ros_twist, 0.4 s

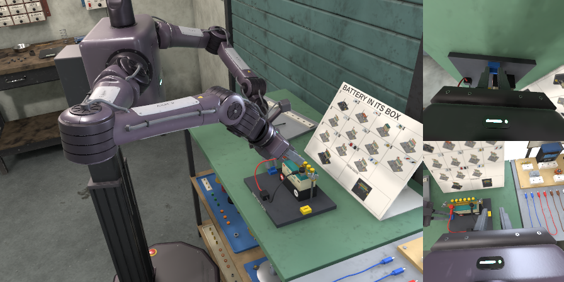R 495 -316 266, 68 19 -71, 27 -96 0, 26. L 483 -42 47, 16 -52 -84, 96 29 0, 18. Base. Camera 283 -1086 814, 0 85 -52, 100 -5 -8

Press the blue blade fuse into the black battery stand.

right_twist: {linear: {x: 0.000, y: 0.000, z: 0.000}, angular: {x: 0.00, y: 0.00, z: 0.00}}
right_gripper: {position: 0.026}
left_twist: {linear: {x: 0.002, y: -0.004, z: -0.001}, angular: {x: 0.18, y: 0.05, z: 0.00}}
left_gripper: {position: 0.000}
cmd_vel: {linear: {x: 0.000, y: 0.000}, angular: {z: 0.000}}
